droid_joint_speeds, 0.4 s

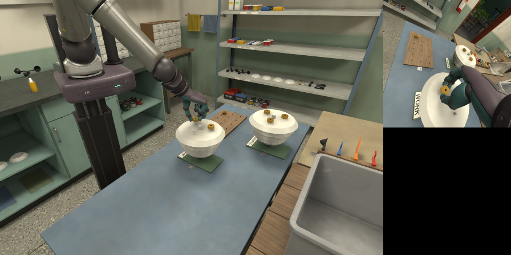R joints 7 49 41 113 13 5 -71, 419 285 177, 0 0 -100, 25 97 0, 19, tips 15 29 124, 24 63 125, 7 63 125, -10 43 56, -22 42 51. Torso joints 832. Base. Camera 1017 -152 577, -70 49 -51, 59 81 -3

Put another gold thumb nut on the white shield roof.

[0.00, 0.04, -0.01, -0.01, -0.02, -0.03, -0.01, 0.95, 0.000, 0.000, 0.000, 0.000, 0.000, 0.000, 0.000, 0.000, 0.000, 0.000, 0.000, 0.000, 0.000, 0.000, 0.000, 0.000, 0.000, 0.000, 0.000]
